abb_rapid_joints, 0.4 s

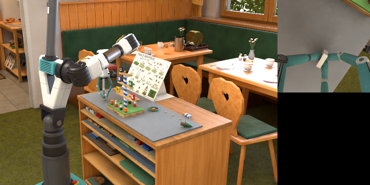R joints 116 1 -118 82 -67 66 85, 510 140 807, 0 0 -100, -97 23 0, 8, tips 0 -13 199, 7 6 198, -6 6 198. Torso joints 240. Base. Camera -986 -1655 1628, 68 66 -32, 70 -72 0
MoveAbsJ [116.0,1.5,-118.5,82.2,-66.8,66.5,84.6], vmax, fine, tool0;
g_MoveTo 7.6;
Set_thumb [0.0,-13.0,199.1];
Set_index [6.7,6.1,197.8];
Set_middle [-6.2,6.1,197.9];
Set_torso [240.5];
Set_base [0.0,0.0,0.0];

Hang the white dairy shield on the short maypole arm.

MoveAbsJ [124.5,6.5,-113.5,89.6,-62.4,72.1,85.8], vmax, fine, tool0;
g_MoveTo 0.0;
Set_thumb [0.0,-6.9,197.1];
Set_index [4.3,2.2,196.6];
Set_middle [-3.7,2.1,196.7];
